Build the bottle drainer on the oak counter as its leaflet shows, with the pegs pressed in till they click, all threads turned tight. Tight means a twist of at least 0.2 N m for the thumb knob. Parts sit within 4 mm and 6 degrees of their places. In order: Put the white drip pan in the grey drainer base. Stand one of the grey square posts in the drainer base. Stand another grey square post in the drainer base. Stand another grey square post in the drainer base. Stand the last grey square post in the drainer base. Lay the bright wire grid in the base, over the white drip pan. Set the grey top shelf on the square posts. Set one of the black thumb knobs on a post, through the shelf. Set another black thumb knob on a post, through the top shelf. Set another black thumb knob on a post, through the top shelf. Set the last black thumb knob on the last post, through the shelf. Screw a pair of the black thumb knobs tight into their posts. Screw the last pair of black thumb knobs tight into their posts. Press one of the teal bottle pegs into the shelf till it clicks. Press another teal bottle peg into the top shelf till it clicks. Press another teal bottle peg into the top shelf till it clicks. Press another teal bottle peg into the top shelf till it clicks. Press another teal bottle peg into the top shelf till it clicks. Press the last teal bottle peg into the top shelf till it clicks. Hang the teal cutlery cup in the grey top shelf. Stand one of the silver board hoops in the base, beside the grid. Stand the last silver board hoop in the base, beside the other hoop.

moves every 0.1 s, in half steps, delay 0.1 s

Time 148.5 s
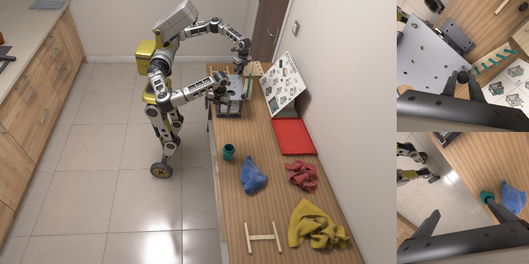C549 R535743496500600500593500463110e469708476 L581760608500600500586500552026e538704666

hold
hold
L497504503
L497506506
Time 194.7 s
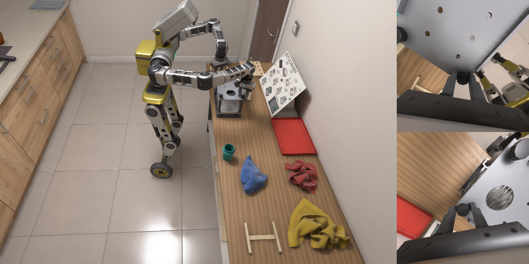C549 R581766553500600500423500563033e518709519 L545766610499600500408500461034e536712682

hold
hold
hold
R500496500 L500494500
R500490500500494500500 L500488500500494500500
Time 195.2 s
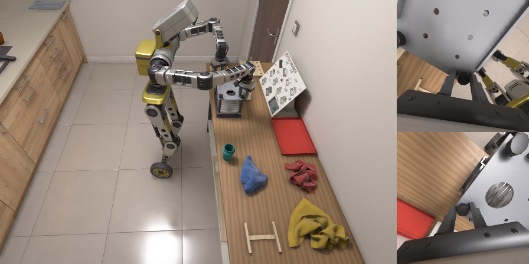C549 R581766553500600500423500564033e518709519 L545766610499600500408499462034e536712682

R499484501500458500500 L500484500500458500500
R499484501500420500500 L500484500500418500500
R500486500500400500500 L501486501500398500500
R499486499500398500513 L503486500501396499512e497478500
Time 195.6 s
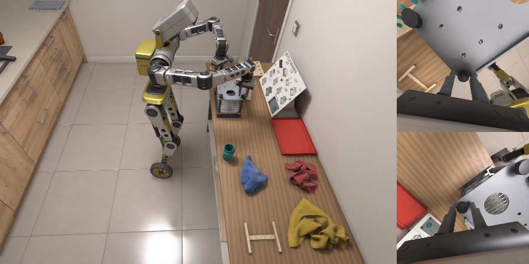C549 R581762553500600500402500521033e517708519 L545763610500600500437499422034e535710682

R493488499500398500500 L506488500501396499500
R489488500500396500500 L510488498500396500500
R486490500499396501500 L516492501499396501500
R483492500499398501500 L520492502500396500500e499486496
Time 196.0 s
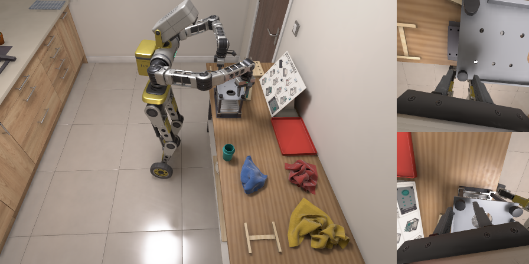C549 R579760553500600500411500455046e517708517 L547760610500600500500500400046e535707681

R479494499501398501500 L521494501501394501500e499482496
R479494499501398501500 L520492497500394500500e500486492
R479494499500398500500 L520494500500396500500e499488496
R477494500500398500500 L523494502500396500500e499488496
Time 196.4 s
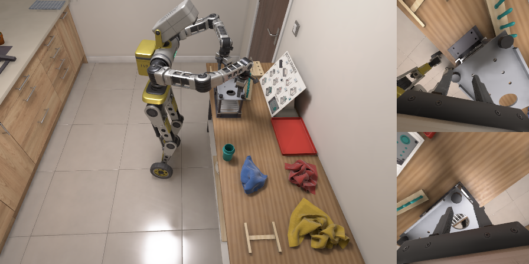C549 R574759553500600500475500403046e515708513 L552759610500600500577500436046e535704680

R473494499500398500500 L527494501500396500500e500490494
R470498499500396500500 L528496500500396500500e501490490
R470498499500396503500 L531498499500396500500e501492490
R470496499500398503500 L533498501500396500500e500490492
